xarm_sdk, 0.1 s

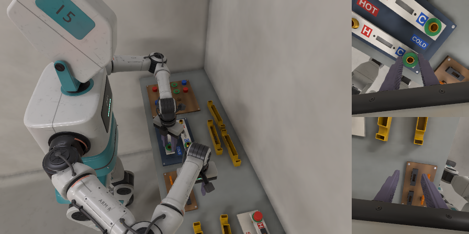R 428 -217 108, 0 0 -100, -99 -12 0, 53. L 353 52 57, 0 0 -100, 75 -66 0, 37. Base. Camera 325 -643 991, 6 68 -73, 99 -10 -2
right.set_servo_cartesian([427.6, -217.3, 108.1, 179.9, 0.0, -83.3])
right.set_gripper_position(353)
left.set_servo_cartesian([353.0, 51.5, 57.4, 179.8, 0.0, 48.7])
left.set_gripper_position(245)
base.move(0.0, 0.0, 0.0)

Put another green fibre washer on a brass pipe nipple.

left.set_servo_cartesian([353.1, 51.6, 52.4, 179.8, 0.0, 48.7])
left.set_gripper_position(178)
